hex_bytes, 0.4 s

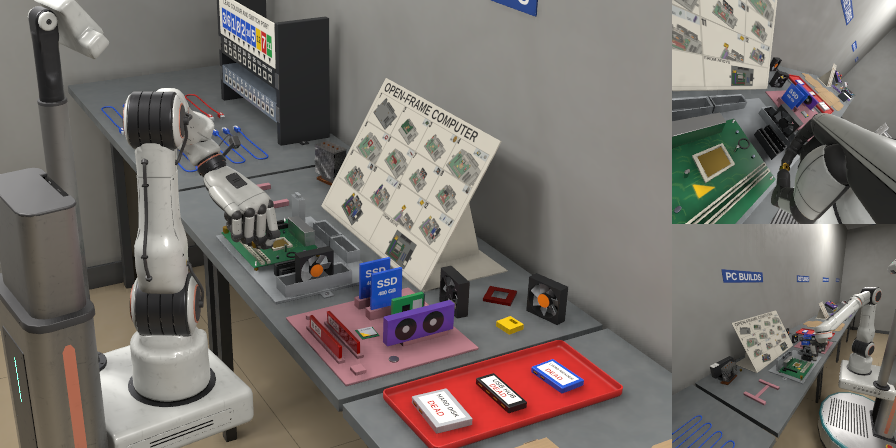R -182 1027 2074, 7 100 -4, 78 -8 -63, 0, tips 25 52 153, 26 81 156, 9 64 90, -14 60 80, -31 59 72. Base. Camera 1888, 0 42 91, 100 0 0

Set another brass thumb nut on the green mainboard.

80780780C8057F47F9FFF800800800800800800800800800800800800800800800800800800
